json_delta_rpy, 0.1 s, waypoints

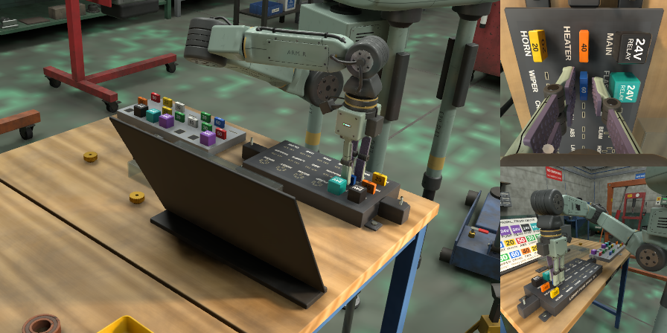R 380 358 921, 0 0 -100, 93 37 0, 20. Base. Camera 1104 1175 1487, -45 -76 -47, -87 49 5

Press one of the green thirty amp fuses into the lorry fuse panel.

{"arm": {"position": {"x": -0.1, "y": -0.1, "z": -0.4}, "rotation": {"roll": -0.2, "pitch": 0.0, "yaw": -0.4}, "grip": 0.17}, "base": {"forward": -0.4, "left": 0.4, "turn_left": 0.0}}
